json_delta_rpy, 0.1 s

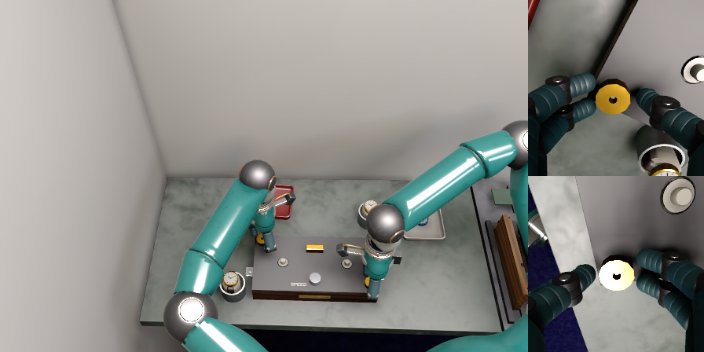R 375 -17 869, 0 0 -100, 82 -57 0, 33, tips 0 -25 145, 12 25 147, -12 25 147. L 583 144 870, 0 0 -100, -100 7 0, 32, tips 0 25 145, 12 -24 146, -12 -24 147. Base. Camera -27 391 1963, 56 -24 -79, -45 -89 -4

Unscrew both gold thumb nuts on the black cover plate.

{"right": {"position": {"x": 0.6, "y": -0.3, "z": 0.8}, "rotation": {"roll": 0.0, "pitch": 0.1, "yaw": -0.6}}, "left": {"position": {"x": 1.0, "y": 0.3, "z": -0.1}, "rotation": {"roll": 0.0, "pitch": -0.1, "yaw": -0.7}, "grip": 0.25}}
